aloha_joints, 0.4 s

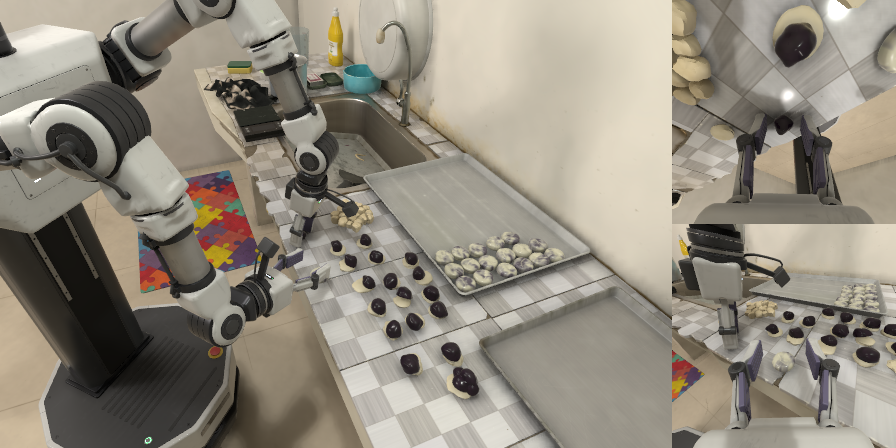R joints 108 -18 94 120 -76 14, 582 79 880, 25 94 -21, 97 -26 0, 56. L joints 125 -8 103 11 -34 -3, 499 200 836, -21 0 -98, 0 -100 0, 44. Torso joints 630. Camera 861 -431 1450, -31 71 -63, 92 40 0
[2.178, -0.146, 1.792, 0.188, -0.594, -0.056, 0.46, 1.888, -0.322, 1.646, 2.096, -1.327, 0.245, 0.58, 0.630]

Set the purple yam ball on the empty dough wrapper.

[2.183, -0.145, 1.795, 0.188, -0.597, -0.057, 0.20, 1.888, -0.322, 1.646, 2.096, -1.327, 0.246, 0.58, 0.630]
